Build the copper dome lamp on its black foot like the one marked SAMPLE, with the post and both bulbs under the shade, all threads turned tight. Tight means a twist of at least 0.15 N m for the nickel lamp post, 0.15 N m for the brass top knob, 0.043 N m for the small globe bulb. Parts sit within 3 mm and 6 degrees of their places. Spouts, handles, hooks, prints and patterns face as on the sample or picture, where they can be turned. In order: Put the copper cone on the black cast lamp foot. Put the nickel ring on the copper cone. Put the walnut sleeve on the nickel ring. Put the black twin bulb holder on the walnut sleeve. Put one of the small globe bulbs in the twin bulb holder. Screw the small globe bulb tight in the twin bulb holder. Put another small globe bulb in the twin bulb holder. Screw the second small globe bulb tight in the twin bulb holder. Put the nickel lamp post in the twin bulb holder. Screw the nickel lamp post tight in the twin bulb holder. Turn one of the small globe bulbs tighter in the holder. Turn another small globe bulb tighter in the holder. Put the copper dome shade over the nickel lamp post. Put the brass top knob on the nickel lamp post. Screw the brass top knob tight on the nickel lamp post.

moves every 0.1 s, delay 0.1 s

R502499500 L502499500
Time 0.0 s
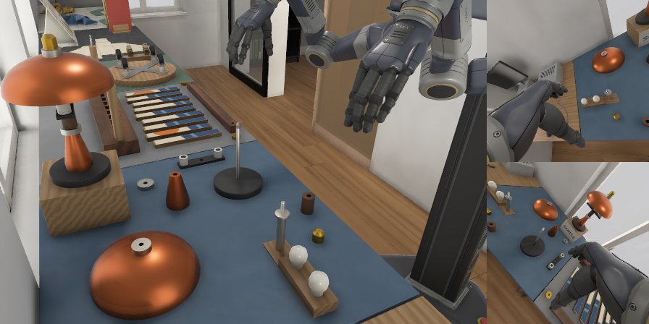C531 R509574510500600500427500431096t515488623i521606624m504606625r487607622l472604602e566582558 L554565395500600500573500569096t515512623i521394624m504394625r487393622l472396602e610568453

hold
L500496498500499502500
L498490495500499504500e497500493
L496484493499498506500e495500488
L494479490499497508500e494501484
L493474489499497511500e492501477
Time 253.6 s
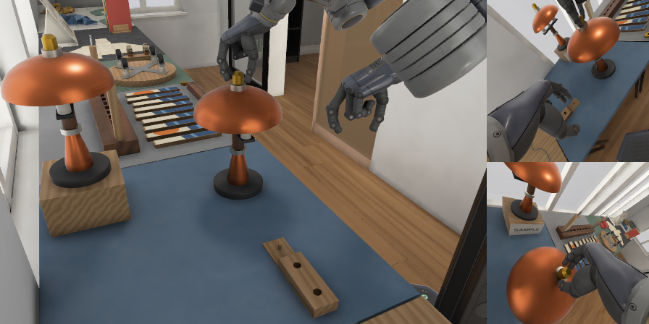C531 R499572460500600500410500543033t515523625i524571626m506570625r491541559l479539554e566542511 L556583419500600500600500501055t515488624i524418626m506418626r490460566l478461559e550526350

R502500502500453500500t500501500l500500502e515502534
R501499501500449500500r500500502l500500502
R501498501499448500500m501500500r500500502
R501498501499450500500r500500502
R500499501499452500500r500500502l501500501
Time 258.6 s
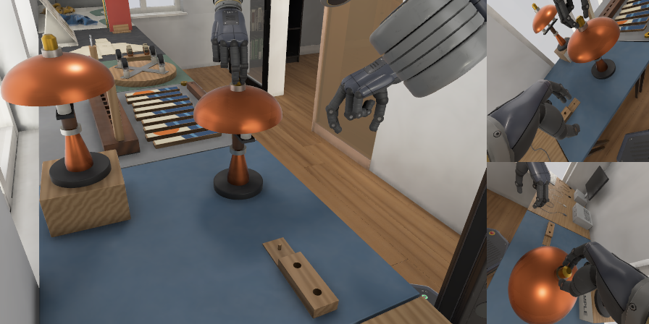C531 R498572460501600500516500401025t515527625i523567625m507566626r490541566l479539559e560528516 L556583420500600500600500501055t515488624i524418626m506418626r490460566l478461559e550526350

R502499501500491501500t500500499i500496500m500494500
R502500501500496501500t500500499i500495500m500499499
R502500502t500507498i500499499m500497498
R501500502500501500500t501515497i499497499m500495498r500500497l500500498
R501500502500506500500t502520495i499494498m499491497
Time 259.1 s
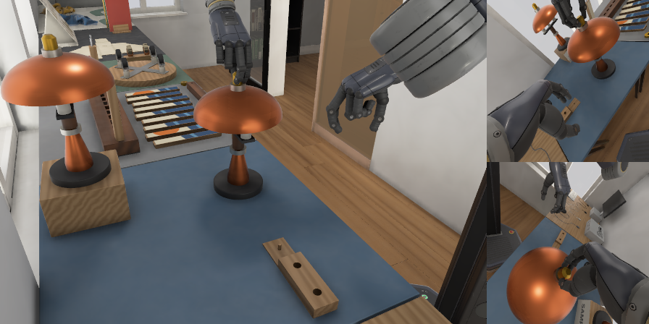C531 R498572460500600500537500407020t515528624i524563626m507563626r490541566l479539559e556524510 L556583419500600500600500501055t515488624i524418626m506418626r490460566l478461559e550526350

R502499501500518500500i499492498m499490496r500500497l501500497e509511520
R502500501501531500500t501517495r500500497
R502500501500542500500l501500498
R502500501500548500500r500500497l500500498
R503500501500550500500
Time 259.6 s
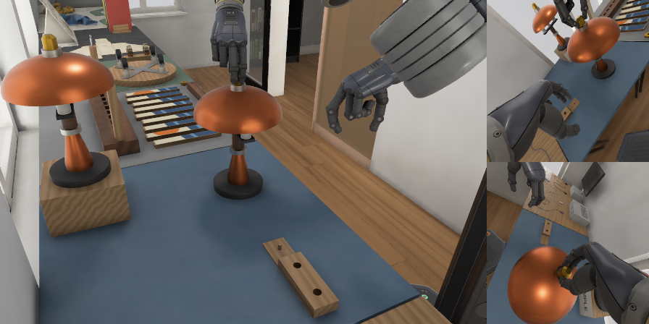C531 R498572460500600501494501400018t515531624i524564625m506562626r490540562l479539556e563532521 L556583420500600500600500501055t515488624i524418626m506418626r490460566l478461559e550526350

R502500500500550500500r500500497l500500498e523524510
R502500500500550500500
R502500500500550500500r499501498l500501498
R502500500501550500500
R501500500501551500500
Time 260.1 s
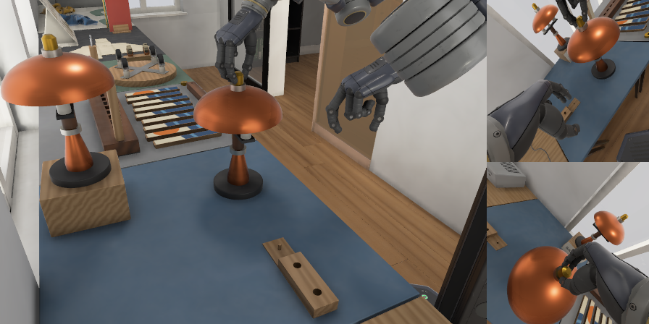C531 R499572460501600500422500438018t515531624i524564625m506563626r491540558l479540553e574544526 L556583420500600500600500501055t515488624i524418626m506418626r490460566l478461559e550526350

R501500500501553500500r500501499l500501499
R501499500501552500500
R501499500501546500500
R501499500501537500500r500501499
R501499500501522500500
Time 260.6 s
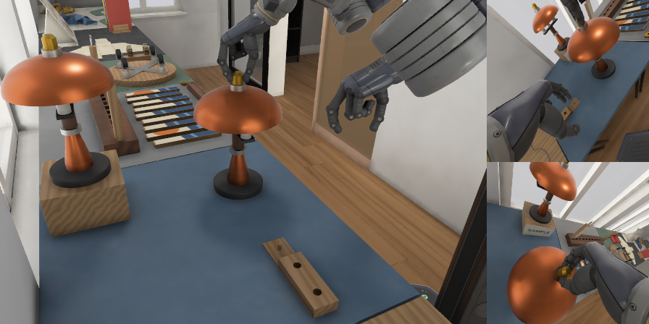C531 R499572460500600499404500527018t515531624i524563625m506562626r490542557l478541551e569546511 L556583420500600500600500501055t515488624i524418626m506418626r490460566l478461559e550526350

R501499501501509500500
R501499501
hold
Rt502514496i499494498m500493497
R501499501500498500500t501505499i500498499m500497499
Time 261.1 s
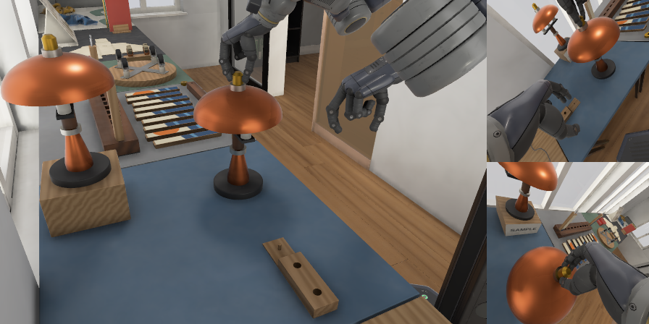C531 R499572460500600500415500552018t514530624i524563625m506562626r490542556l478541551e567545506 L556583420500600500600500501055t515488624i524418626m506418626r490460566l478461559e550526350

R501499501500496500500t500499500i500501500m500501500
R501499501500495500500t500498500i500502500m500502500
R501500501500494500500t500498500i500503500m500503500
R501500501500485500500t500497500i500504500m500504500e503500514
R502500500500473499500t500495500i500505500m500506500r500498503l500499503
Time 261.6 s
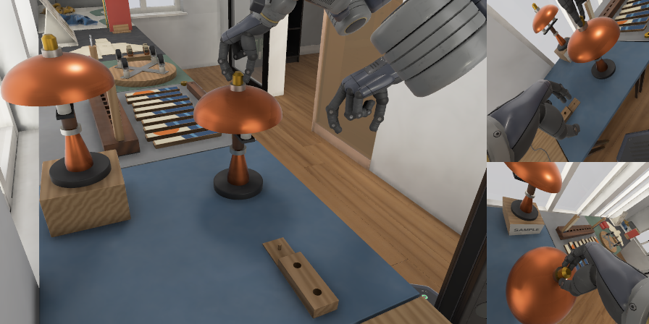C531 R499572460500600500411500546023t515527625i524565625m506565626r490542556l478541551e568545508 L556583419500600500600500501055t515488624i524418626m506418626r490460566l478461559e550526350

R502499501500462499500r500498506
R502500502500455500500t500498500r500500505l501497504
R501499502499451500500r500500503l501499505e512498530
R501499501499450500500r500500502
R501499501499450500500r500500502
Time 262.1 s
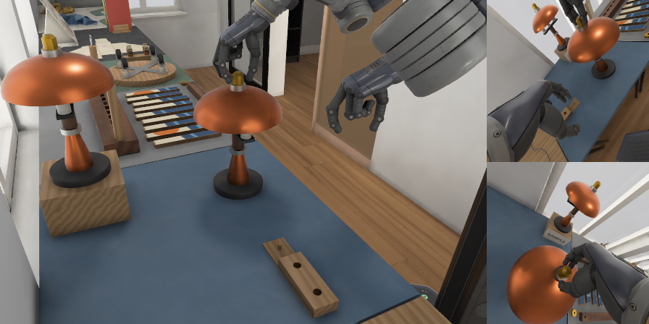C531 R499572460501600501403501476033t515523625i524570625m506570626r490541562l479539556e574546522 L556583420500600500600500501055t515488624i524418626m506418626r490460566l478461559e550526350

R501499500499450500500r500500502l500500502
R500499500499450500500r500500502
R500499500499450500500
R501499500499450500500r500499501
R501499500499451500500t500505499i500497500m500496499
